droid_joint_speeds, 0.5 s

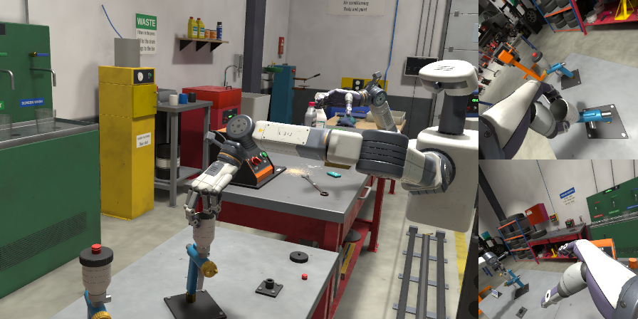R joints 65 49 -24 126 85 -58 74, 451 -76 470, -1 90 -43, 94 16 31, 96, tips 15 -12 123, 21 106 124, 4 106 125, -13 107 122, -28 104 102. L joints -17 109 15 83 72 -81 79, 479 672 264, 0 0 -100, -22 -98 0, 44, tips 16 -17 124, 23 -76 125, 6 -76 125, -10 -40 60, -21 -40 54. Torso joints 611. Base. Camera -90 1501 654, 49 -84 -24, -86 -51 5

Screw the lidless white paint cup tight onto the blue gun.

[0.00, 0.00, 0.00, 0.00, 0.00, 0.00, 0.00, 0.00, 0.000, 0.000, 0.000, 0.000, 0.000, 0.000, 0.000, 0.000, 0.000, 0.000, 0.000, 0.000, 0.000, 0.000, 0.000, 0.87, -0.72, -0.03, -0.17, 0.17, 0.11, -2.29, 0.70, 0.000, 0.000, 0.000, 0.000, 0.000, 0.000, 0.000, 0.000, 0.000, -0.001, -0.003, -0.005, -0.001, -0.002, -0.005, 0.000, 0.000, 0.000, 0.000]
